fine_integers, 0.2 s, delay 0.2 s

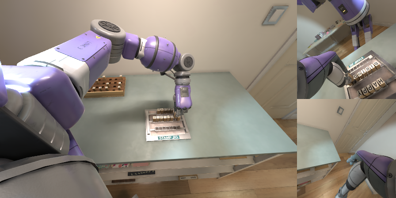R 441 -261 317, 0 0 -100, 100 0 0, 96, tips 15 -12 123, 21 106 124, 4 106 125, -13 107 122. L 459 196 83, 0 0 -100, 64 77 0, 3, tips 15 -34 124, 16 -58 125, 7 -45 62, -11 -43 56. Base. Head 46 47. Camera 144 57 526, 47 49 -74, 72 -69 0
44054,-26092,31659,-22214,-22207,-9,9600,1497,-1204,12306,2111,10564,12424,396,10633,12532,-1254,10668,12163,45890,19581,8292,-10655,-29533,52,304,1520,-3356,12396,1580,-5789,12549,651,-4530,6233,-1077,-4289,5579,0,0,0,8040,8280

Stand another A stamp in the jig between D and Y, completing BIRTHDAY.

44052,-26094,31659,-22214,-22207,-7,9600,1492,-1200,12307,2112,10562,12425,393,10631,12533,-1256,10666,12164,45918,19618,5916,-10660,-29540,44,7,1601,-4103,12204,1775,-5000,12268,646,-4535,6231,-1080,-4292,5571,-2,0,-4,8024,8279
